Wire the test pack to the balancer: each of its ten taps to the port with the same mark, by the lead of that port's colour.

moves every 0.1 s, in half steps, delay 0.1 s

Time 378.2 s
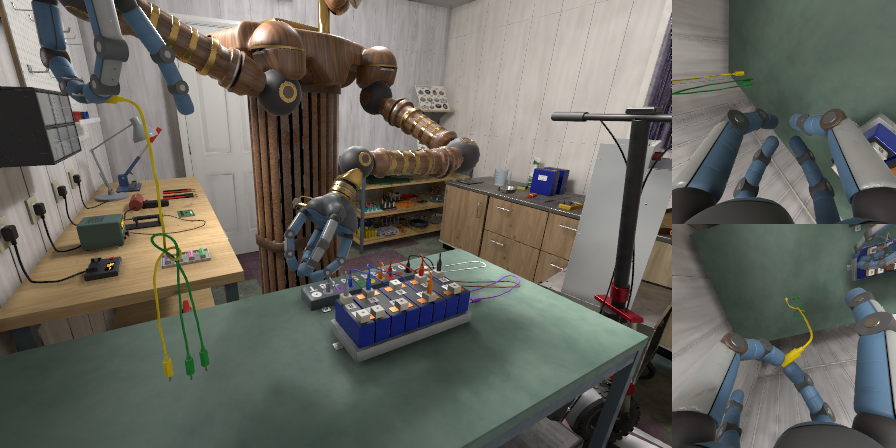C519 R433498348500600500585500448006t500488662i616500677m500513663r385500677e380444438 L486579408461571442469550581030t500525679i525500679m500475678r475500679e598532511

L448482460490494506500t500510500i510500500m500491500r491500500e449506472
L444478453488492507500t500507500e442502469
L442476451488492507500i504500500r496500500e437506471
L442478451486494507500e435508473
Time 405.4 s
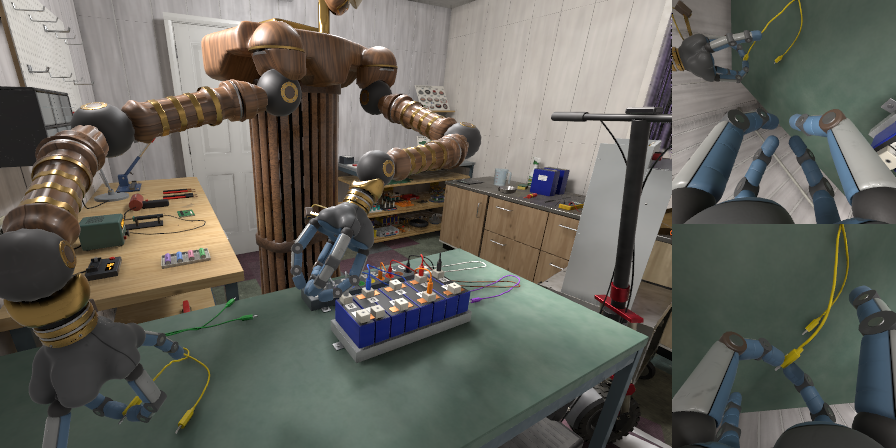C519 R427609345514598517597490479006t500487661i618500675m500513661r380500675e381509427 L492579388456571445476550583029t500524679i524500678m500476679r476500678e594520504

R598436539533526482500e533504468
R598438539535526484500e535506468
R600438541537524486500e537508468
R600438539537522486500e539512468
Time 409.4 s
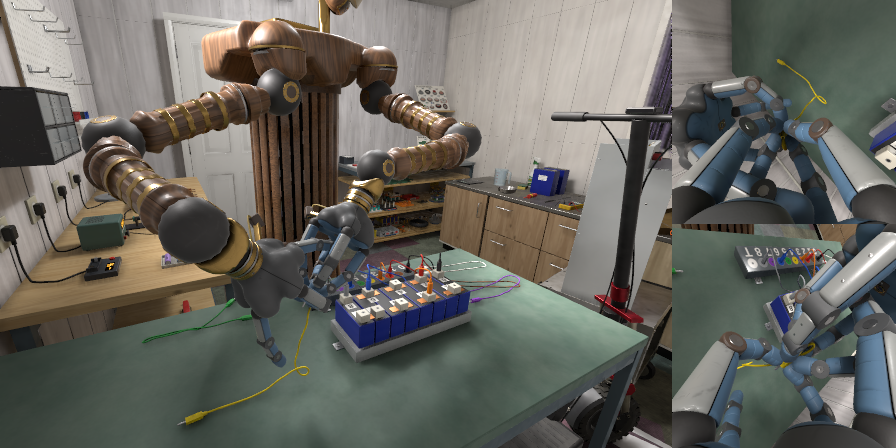C519 R490585386544570555579498439006t500486662i616500677m499512661r384500677e388516423 L492579388456571445476550583006t500512679i514501679m501486679r488498680e594520504

Rt500508494i502500499m501488491r499500499
Rt500502497i513500493m501496496r488500494
Rt500495500i523500486m501505500r480500488
Rt500492501i520500488m501509502r477500486
Rt500492502i514500490m501510503r481500487
Ri515500489r487500490
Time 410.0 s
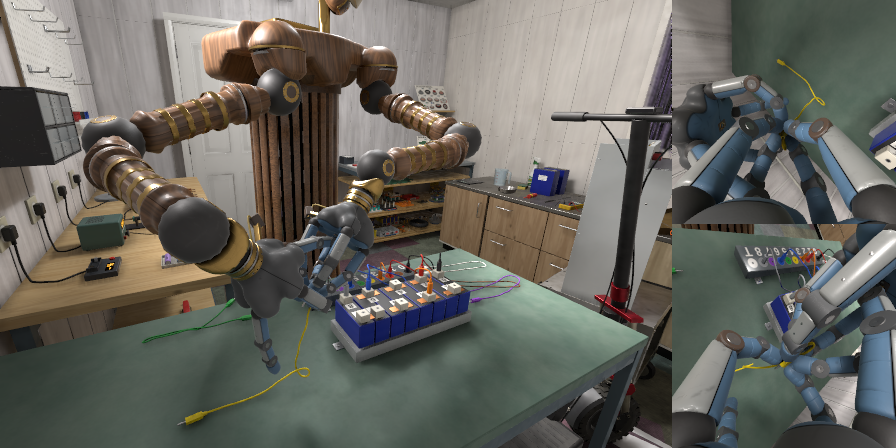C519 R490585385544571555579498439014t500482662i627500671m500516661r367500667e388516422 L492579388456571445476550583006t500512679i514501679m501486679r488498680e594520504

Rt500499501i518500487m500503501
Ri518500487
R500498502t500501500i519500485r497500497
R496502498i522500482m500499500
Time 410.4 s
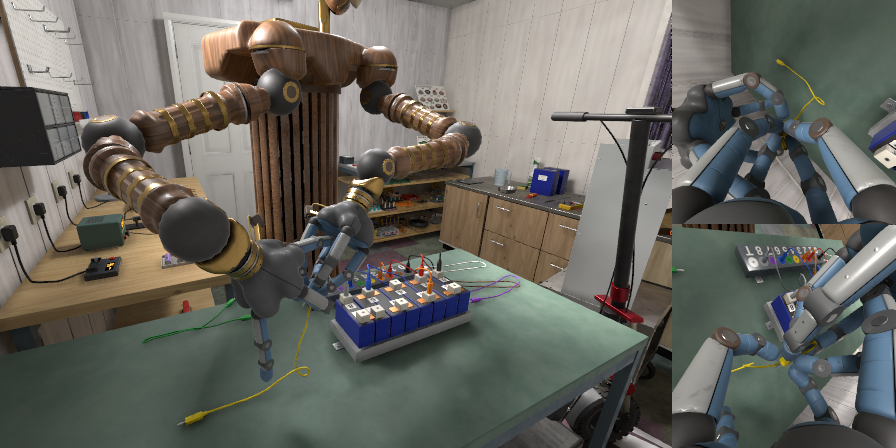C519 R489585385544571555579498439025t500478663i630500670m500522663r357500660e388515422 L492579389456571445476550584006t500512679i514501679m501486679r488498680e594519503

R494506494i523500480
R492508492i523500478
R487514489
R481524479502502498500i518500481
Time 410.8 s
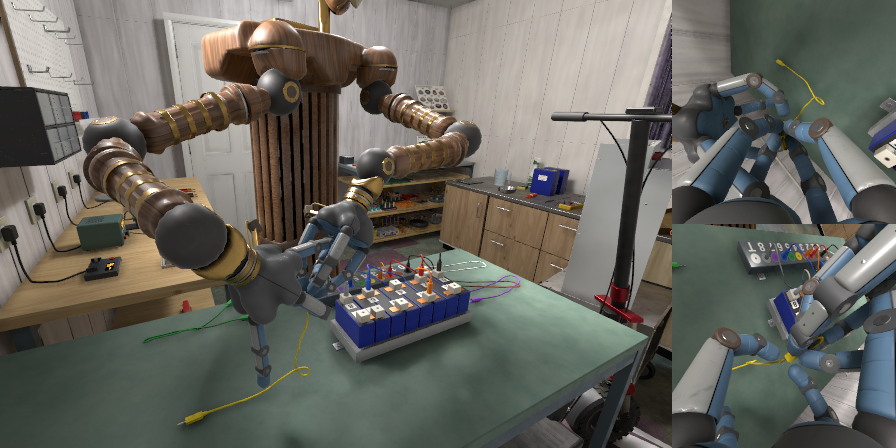C519 R488587384544571555579498439024t500478663i641500662m500522663r357500660e389516422 L492579388456572446476549584006t500512679i514501679m500486679r488498680e594519503

R470522467i514500484e519514487
R460502456i504500495e519496481 Lt500484491i477499486m500524486r524502484
R454470448i494500506e517478477 Lt500485491i479499487m500523486r523502485
R451442446i491500509e515466475
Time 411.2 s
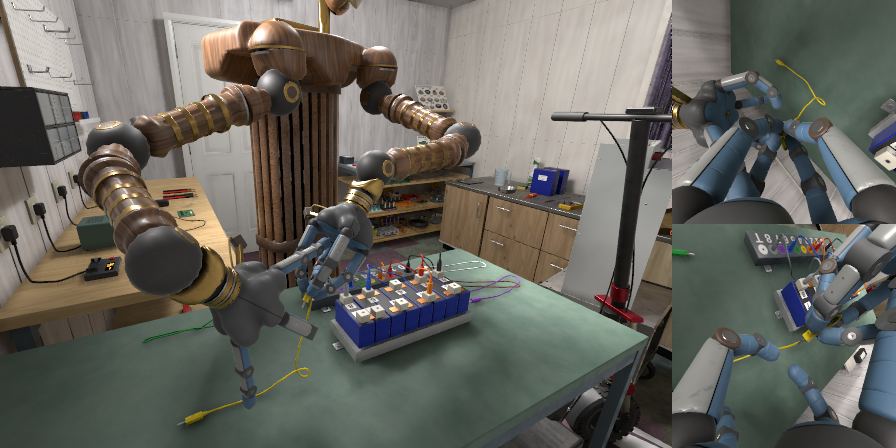C519 R482591376545570555579498439024t500478663i655500648m500522663r357500660e391518421 L492579388456571445476550583006t500512679i514501679m500486680r488498680e594520503

R446442450496502506500e509458480
R436462459489506517500i499500501e494454492
R427498471481512529500e476454509
R419540488472518541500e461456524
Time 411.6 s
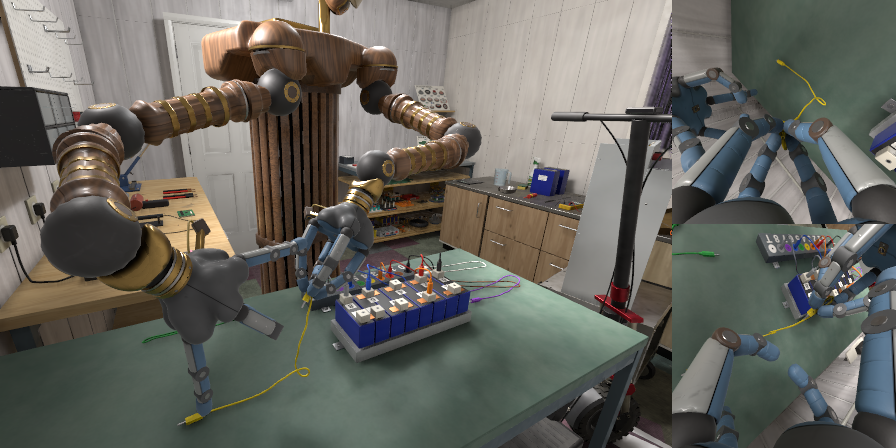C519 R470581363542575551578500437024t500478663i642500661m500522663r357500660e391508418 L492579388456571445476550583007t500512679i514501680m500486680r488498680e594520504

R416564498466522548500i504500496e454460536
R416572502462526546500i503500497e454466540
R424568502462526542500
R434560503466522536500i504500496
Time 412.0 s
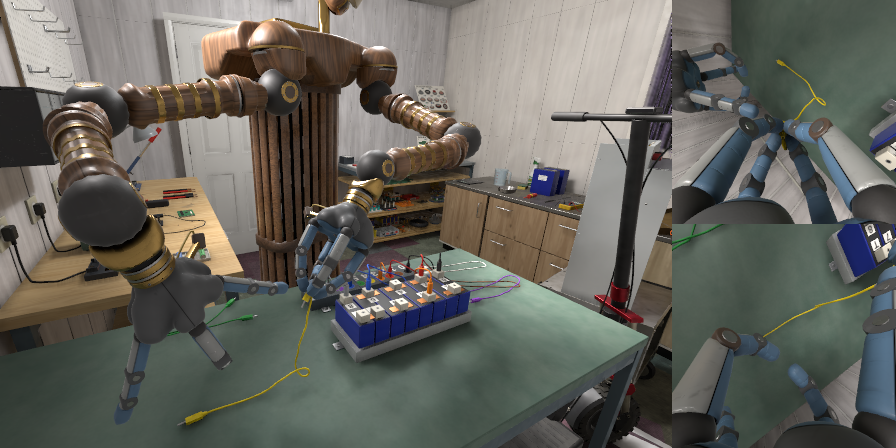C519 R451594360521595525565506424024t500478663i643500660m500521663r356500660e380499426 L492579388456571445476550583007t500512679i514501680m500486680r488499681e594520504

R450548502473516527500i504500496
R464532504481512517500
R478518503486508511500
R490506502
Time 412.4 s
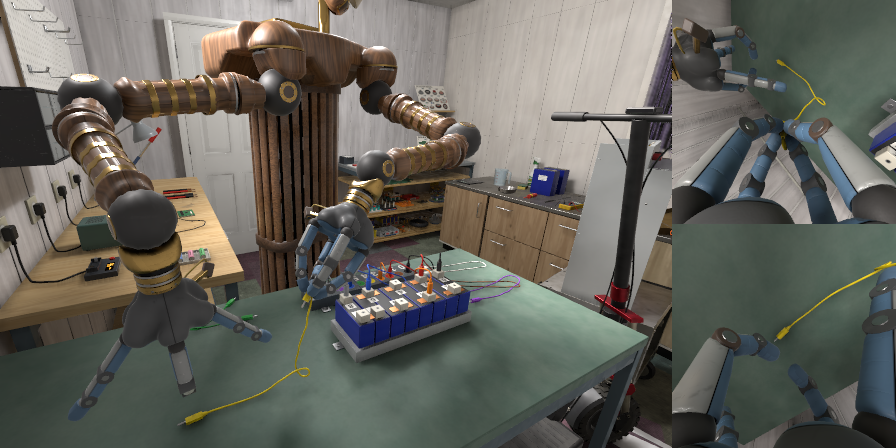C519 R439606359503600503553501415024t500478663i643500660m500521663r356500660e375496432 L492579388456571445476550583007t500512679i514501680m500486680r488499681e594520504

hold
hold
R500528504e511516487
R500558504
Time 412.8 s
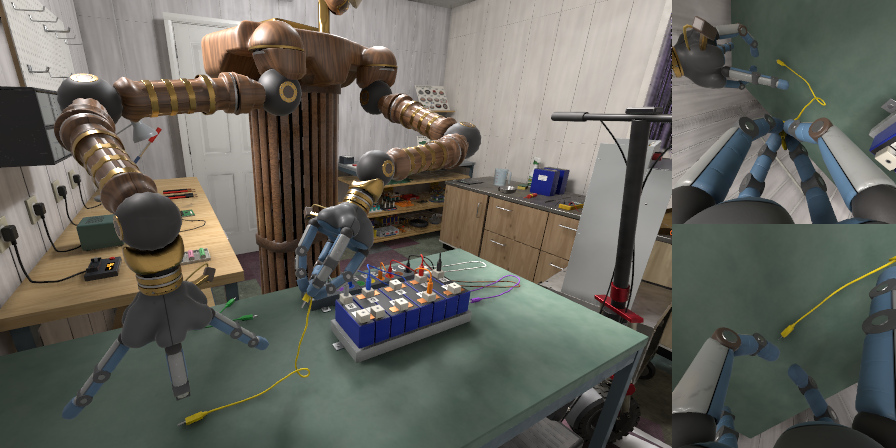C519 R437607359501600500551500414024t500478663i643500660m500521663r356500660e374496432 L492579388456571445476550583007t500512679i514501680m500486680r488499681e594520504

R502568502498498502500
R502564502
R502556504
R500546504e516532491
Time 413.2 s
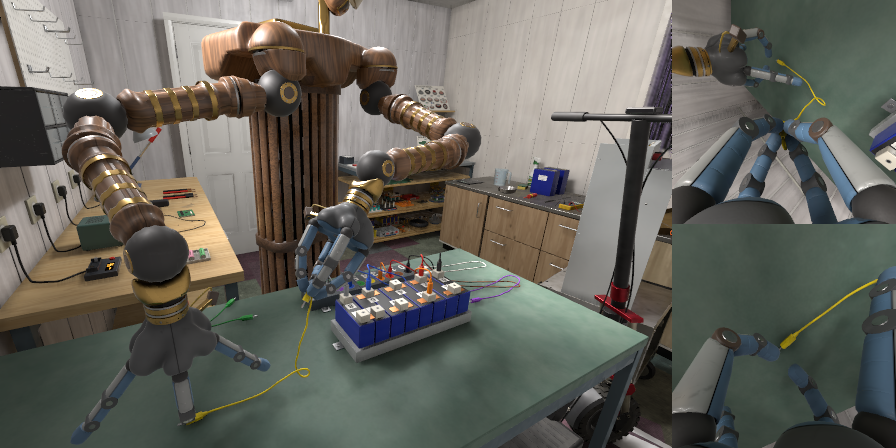C519 R438621358500600500552500415024t500478663i643500660m500521663r356500660e377504430 L492579388456571445476550583007t500512679i514501680m500486680r488499681e594520503

R500532504
R500522504
R500516502
R500512502
